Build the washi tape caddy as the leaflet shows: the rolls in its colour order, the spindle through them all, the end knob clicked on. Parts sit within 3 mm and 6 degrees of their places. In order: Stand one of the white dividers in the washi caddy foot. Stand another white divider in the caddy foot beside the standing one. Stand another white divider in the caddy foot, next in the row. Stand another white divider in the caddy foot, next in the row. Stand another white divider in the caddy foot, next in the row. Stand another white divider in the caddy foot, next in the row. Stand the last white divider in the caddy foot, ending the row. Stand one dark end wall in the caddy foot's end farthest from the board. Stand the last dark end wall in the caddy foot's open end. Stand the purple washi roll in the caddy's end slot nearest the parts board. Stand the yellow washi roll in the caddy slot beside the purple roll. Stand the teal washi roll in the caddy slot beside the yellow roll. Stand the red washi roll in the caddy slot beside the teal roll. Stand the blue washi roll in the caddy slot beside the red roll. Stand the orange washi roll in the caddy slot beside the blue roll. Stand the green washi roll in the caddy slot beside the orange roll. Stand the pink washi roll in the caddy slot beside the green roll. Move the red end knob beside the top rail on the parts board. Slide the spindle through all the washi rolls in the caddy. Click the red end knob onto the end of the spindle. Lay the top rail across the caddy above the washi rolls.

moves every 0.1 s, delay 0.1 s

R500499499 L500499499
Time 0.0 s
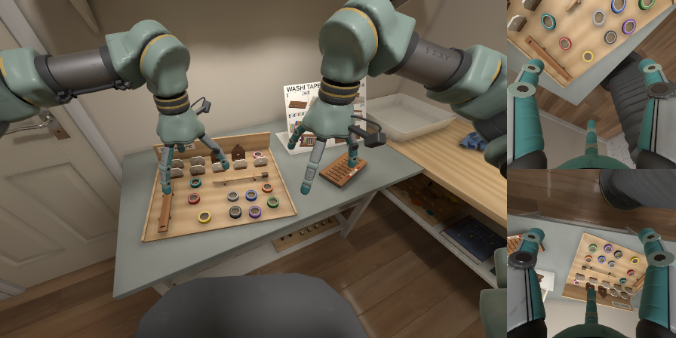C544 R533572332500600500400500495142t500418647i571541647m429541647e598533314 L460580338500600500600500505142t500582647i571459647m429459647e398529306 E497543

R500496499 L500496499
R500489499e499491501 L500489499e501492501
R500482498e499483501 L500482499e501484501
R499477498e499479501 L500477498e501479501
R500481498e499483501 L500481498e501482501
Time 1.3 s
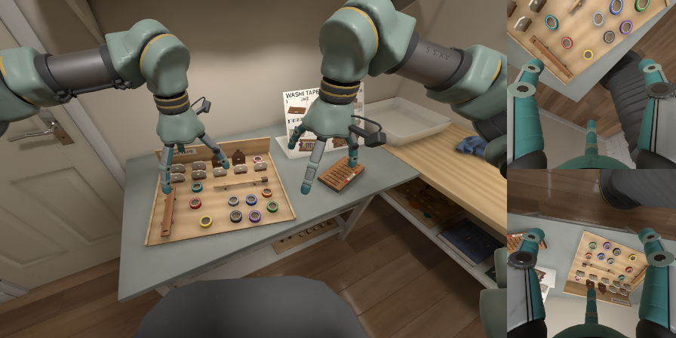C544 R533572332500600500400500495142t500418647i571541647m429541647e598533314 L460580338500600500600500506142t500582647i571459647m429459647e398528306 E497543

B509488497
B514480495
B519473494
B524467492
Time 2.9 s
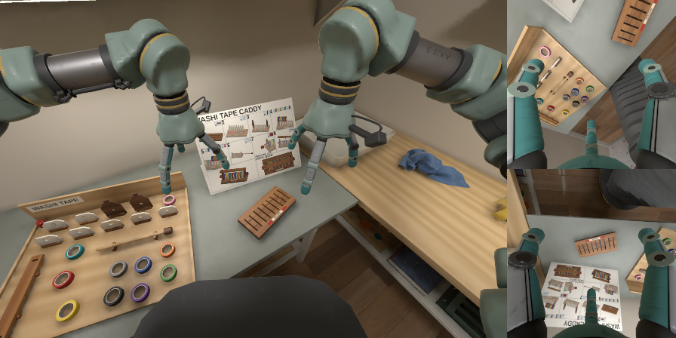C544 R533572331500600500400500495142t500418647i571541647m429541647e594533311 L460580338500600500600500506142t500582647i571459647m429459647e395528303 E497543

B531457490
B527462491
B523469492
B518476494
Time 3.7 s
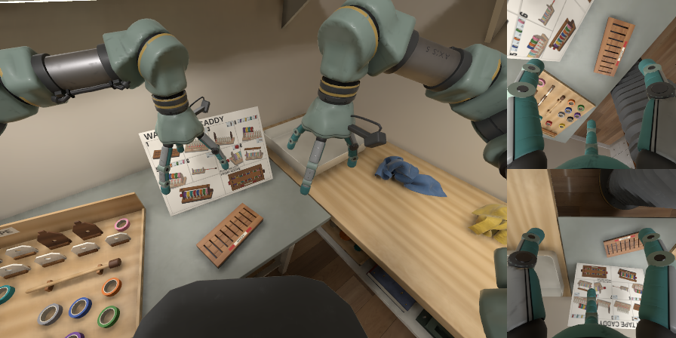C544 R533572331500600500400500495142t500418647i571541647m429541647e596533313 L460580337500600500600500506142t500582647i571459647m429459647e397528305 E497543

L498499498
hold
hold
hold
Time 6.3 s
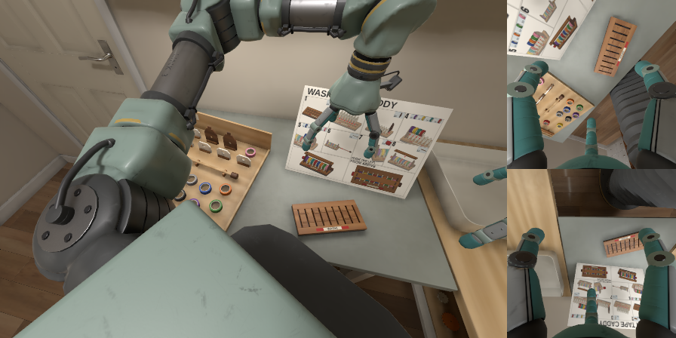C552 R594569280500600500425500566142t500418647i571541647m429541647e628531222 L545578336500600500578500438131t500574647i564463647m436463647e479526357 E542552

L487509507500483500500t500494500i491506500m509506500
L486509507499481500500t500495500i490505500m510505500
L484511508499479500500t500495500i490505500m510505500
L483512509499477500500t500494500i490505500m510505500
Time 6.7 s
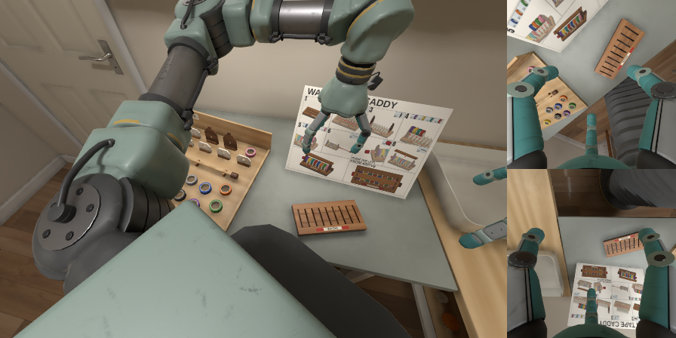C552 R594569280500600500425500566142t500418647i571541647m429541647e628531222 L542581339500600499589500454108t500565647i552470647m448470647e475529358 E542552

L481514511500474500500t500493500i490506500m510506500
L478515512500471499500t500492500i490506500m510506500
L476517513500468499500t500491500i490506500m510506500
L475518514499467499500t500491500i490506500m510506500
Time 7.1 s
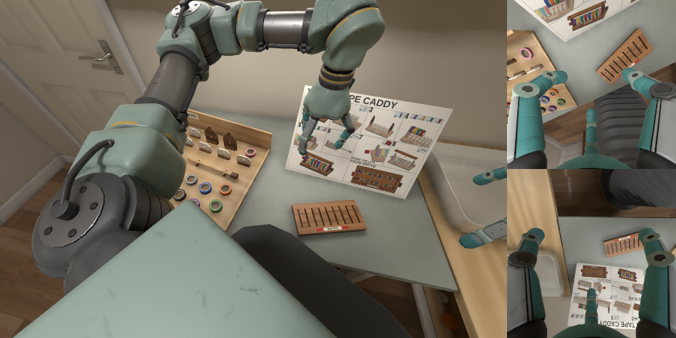C552 R594569280500600500425500566142t500418647i571541647m429541647e628531222 L536586342501600499598499482084t500556647i541476647m459476647e469534360 E542552

L475519514499466500500t500491500i489506500m511506500
L475519515499465500500t500490500i489506500m511506500
L475519514499465500500t500488500i489506500m511506500
L475519515500465500500t500488500i489507500m511507500
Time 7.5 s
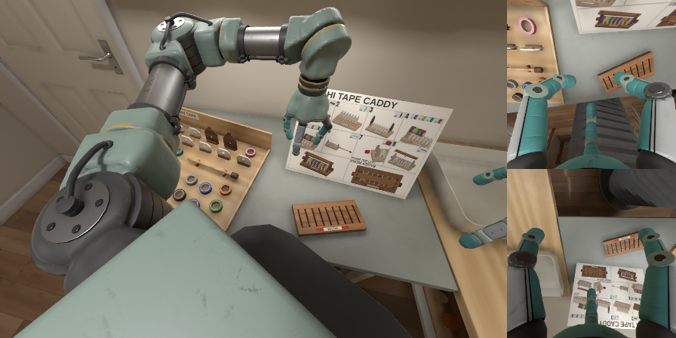C552 R594569280500600500425500566142t500418647i571541647m429541647e628531222 L528593347502600498598499520058t500544647i529483647m471483647e460540361 E542552

L474519514500465500500t500487500i489506500m511506500
L474519514500465499500t500487499i495503499m505503499
L474519514500464499500t500487499i496503499m504503499
L475519515500464499500t500497500i497502499m503502499
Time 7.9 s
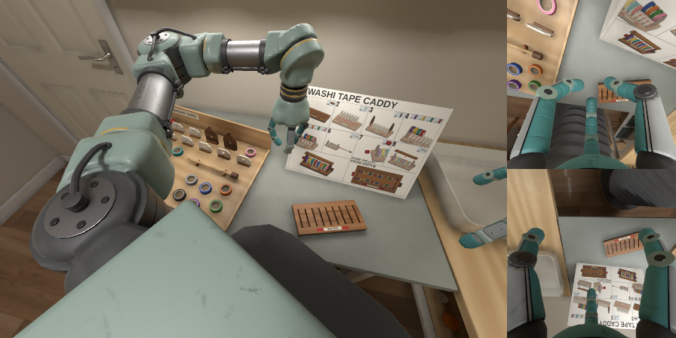C552 R594569280500600500425500566142t500418647i571541647m429541647e628531222 L520599352503600498583498556031t500528647i518489647m482489647e450546361 E542552

L475519514500465499500t500496498i489506496m511506496
L475518514500465499500t500496500i499500500m501500500
L475518514500465499500t500496500
L474519514500465500500
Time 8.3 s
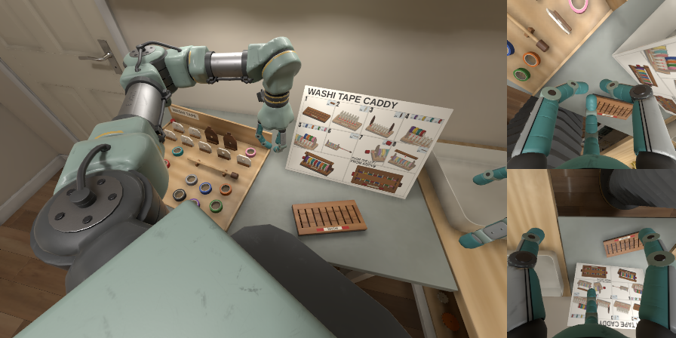C552 R594569280500600500425500566142t500418647i571541647m429541647e628531222 L512606357505600500555498583018t500522646i513492645m487492645e441552360 E542552

L475519514500465500500t500499500i499501500m501501500
L475519514500465500500t500494497i491506495m509506495
L475518514501465499500t500499500i499501500m501501500
L475518514501465499500t500496499i496502498m504502498
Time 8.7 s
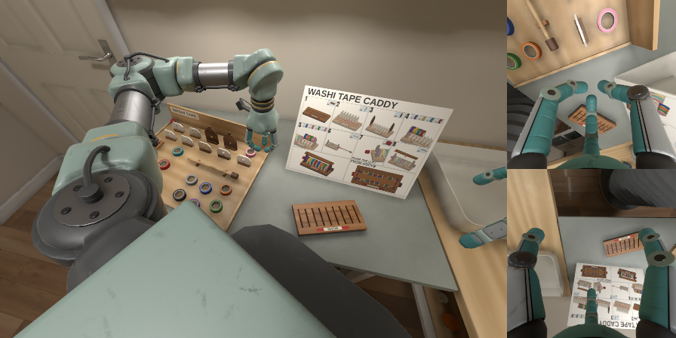C552 R594569280500600500425500566142t500418647i571541647m429541647e628531222 L504612362505600501519498598013t500518645i511494644m489494644e432556357 E542552

L476518514501466499500t500503501i504497502m496497502
L477517513501467500500t500501501i505497502m495497502
L479515512501470500500
L481514510501474500500t500500501
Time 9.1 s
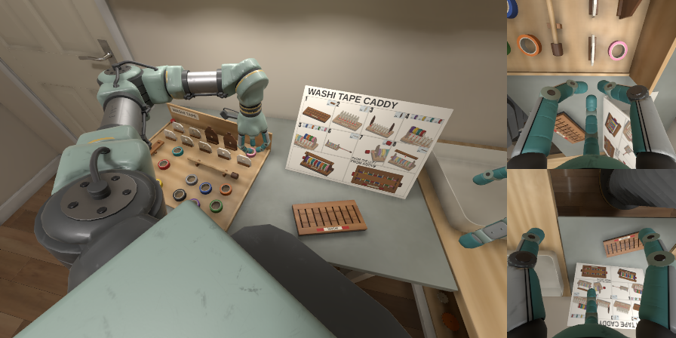C552 R594569280500600500425500566142t500418647i571541647m429541647e628531222 L497618367504600504482497598019t500519646i514492646m486492646e425559354 E542552

L484512509501477499500
L485511508500479499500
L487511506500481500500
L488512506500483500500
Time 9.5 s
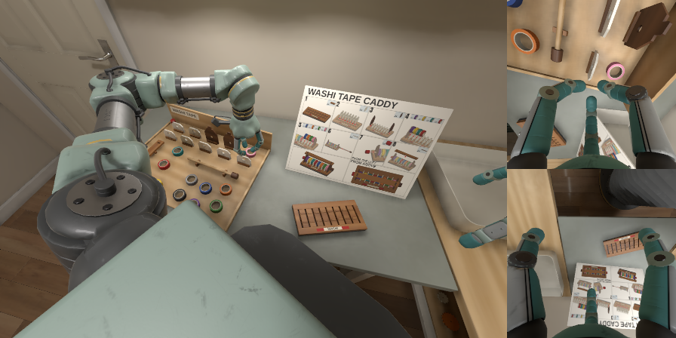C552 R594569280500600500425500566142t500418647i571541647m429541647e628531222 L491623370504600505457497590021t500519647i516491646m484491646e421561352 E542552

L490514505501486500500
L491514504501488500500
L495511502
L497505500500496500500
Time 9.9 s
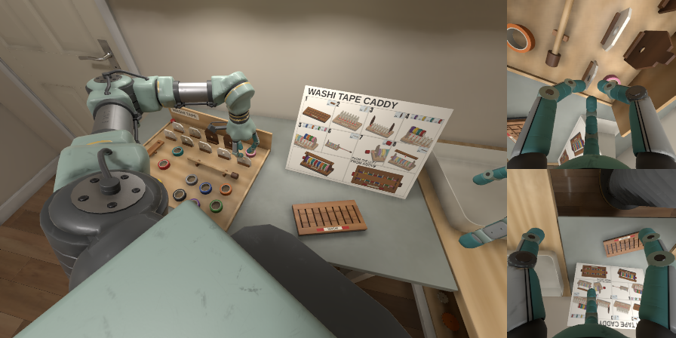C552 R594569280500600500425500566142t500418647i571541647m429541647e628531222 L488627372503600506443497582021t500519647i516491646m484491646e419563351 E542552

hold
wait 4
L500498498
L500497497
hold
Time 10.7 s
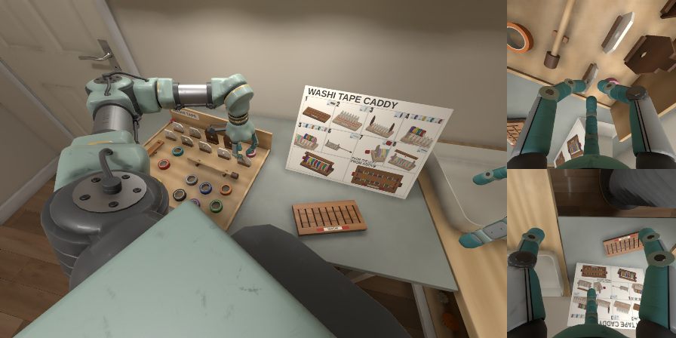C552 R594569280500600500425500566142t500418647i571541647m429541647e628531222 L488628372503600506441497581021t500519647i516491646m484491646e418563351 E542552

hold
hold
hold
L502510498
L503520498501499500500
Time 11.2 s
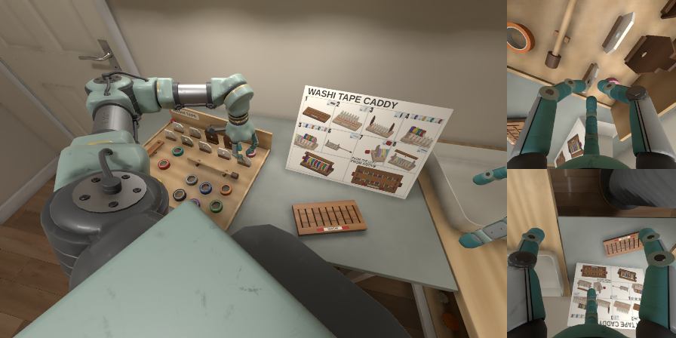C552 R594569280500600500425500566142t500418647i571541647m429541647e628531222 L488628372503600506441497581021t500519647i516491646m484491646e418563351 E542552

L503521497
hold
hold
hold
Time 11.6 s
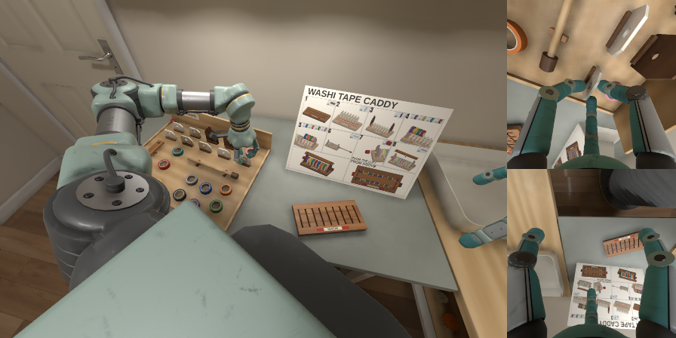C552 R594569280500600500425500566142t500418647i571541647m429541647e628531222 L489634372503600507441496580021t500519647i516491646m484491646e419566351 E542552

hold
Lt500496500i495503500m503502500
Li493504498
Lt500497500i493504498
Li492505497
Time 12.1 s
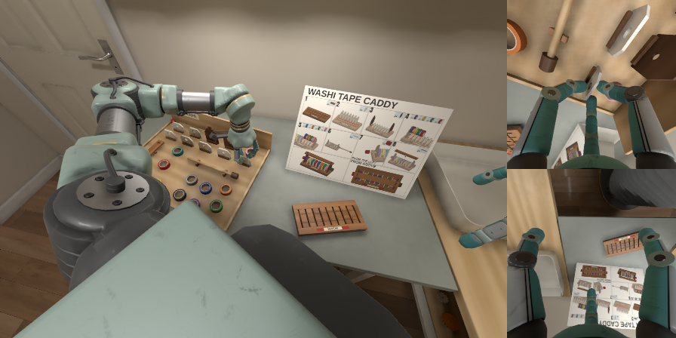C552 R594569280500600500425500566142t500418647i571541647m429541647e628531222 L489634372503600507441496580016t500516647i513492646m486492646e419566351 E542552

Li493504497
Li493504497
Li493504497
Li492504497m502499501
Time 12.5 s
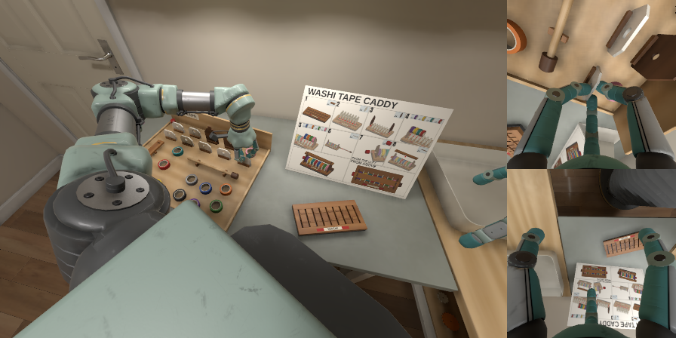C552 R594569280500600500425500566142t500418647i571541647m429541647e628531222 L489634372503600507441496580011t500516647i508496644m486493646e419566351 E542552

Lt500498500i492505496m502498501
Lt500498499i491505494m503497500
Lt500497499i490506494m504497500
Lt500496498m505497498
hold
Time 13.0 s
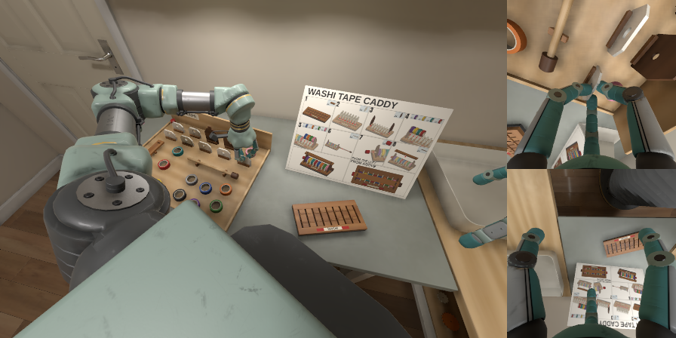C552 R594569280500600500425500566142t500418647i571541647m429541647e628531222 L489634372503600507441496580010t500516647i506496645m486492648e419566351 E542552

hold
R506506486
R513513473
R520521459
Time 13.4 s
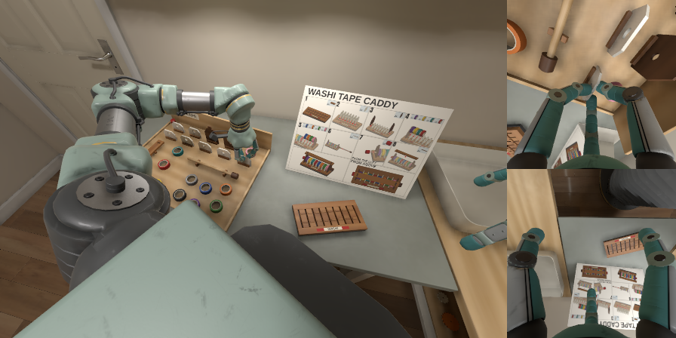C552 R595570279500600500425500566142t500418647i571541647m429541647e628531221 L489634372503600507441496580010t500515647i506496645m486492647e419566351 E542552

R525525451
R527528446
R528529444
R527530444
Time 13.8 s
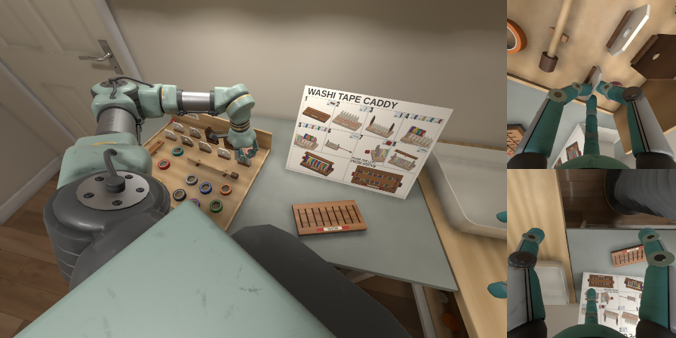C552 R603578264500600500425500566142t500418647i571541647m429541647e632537206 L489634372503600507441496580010t500515647i506496645m486492647e419566351 E542552

R527530444
R527530444
R528530444
R528530444
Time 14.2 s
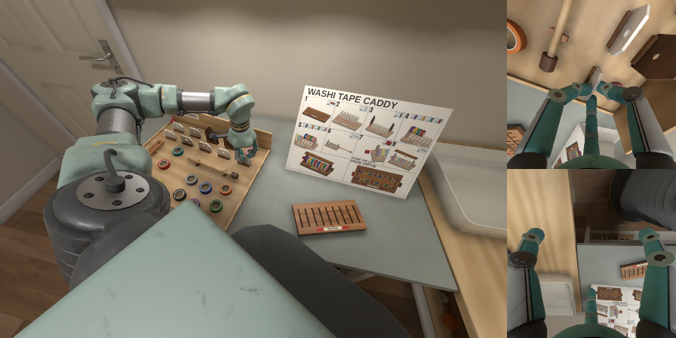C552 R612588247500600500425500566142t500418647i571541647m429541647e632544183 L489634372503600507441496580010t500515647i506496645m486492647e419566351 E542552

R527530444
R527530444
R527530444
R527529444
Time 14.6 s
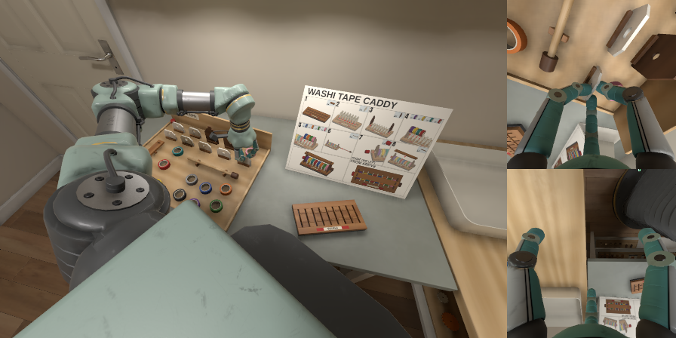C552 R621598229500600500425499566142t500418647i571541647m429541647e625549162 L489634372503600507441496580010t500515647i506496645m486492647e419566351 E542552

R527529445
R525526450
R522523456
R514515470
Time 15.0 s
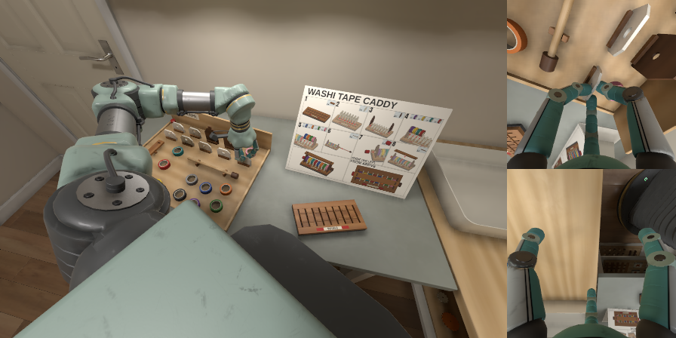C552 R630608213499600500425499566142t500418647i571541647m429541647e616551145 L489634372503600507441496580010t500515647i506496645m486492647e419566351 E542552

hold
R502502494
hold
hold
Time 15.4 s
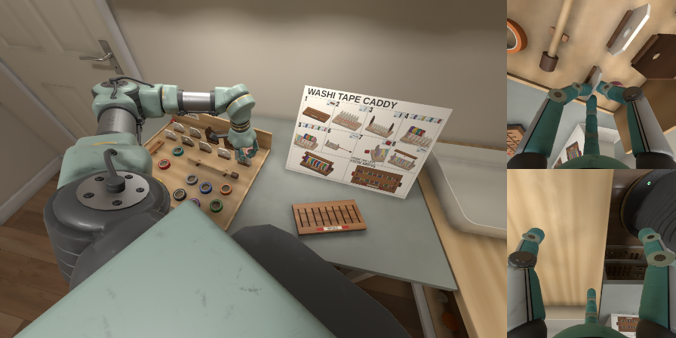C552 R633611207500600500425500566142t500418647i571541647m429541647e612550140 L489634372503600507441496580010t500515647i506496645m486492647e419566352 E542552

hold
hold
R499498499
R498497499
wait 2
